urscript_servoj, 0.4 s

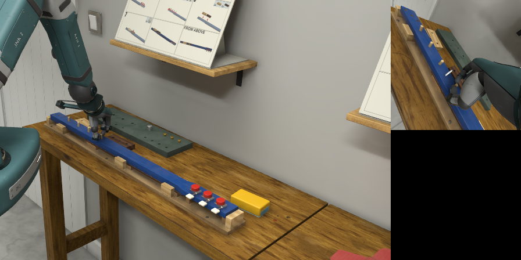R joints -70 38 119 -16 -1, 227 507 921, 2 4 -100, 33 94 4, 6, tips 18 31 106, 18 59 108, 7 45 63. Torso joints 709. Base. Camera 486 -856 1547, 3 92 -39, 100 -1 5
servoj([-1.2251, 0.6651, 2.0753, -0.2867, -0.0110])
rq_move(239)
set_thumb([0.018, 0.031, 0.106])
set_index([0.018, 0.059, 0.108])
set_middle([0.007, 0.045, 0.063])
set_torso([0.709])
set_base([0.000, 0.000, 0.0000])

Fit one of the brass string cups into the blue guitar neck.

servoj([-1.2215, 0.6139, 2.0831, -0.2432, -0.0069])
rq_move(234)
set_thumb([0.018, 0.029, 0.107])
set_index([0.018, 0.065, 0.108])
set_middle([0.007, 0.043, 0.073])
set_base([0.000, 0.000, 0.0004])
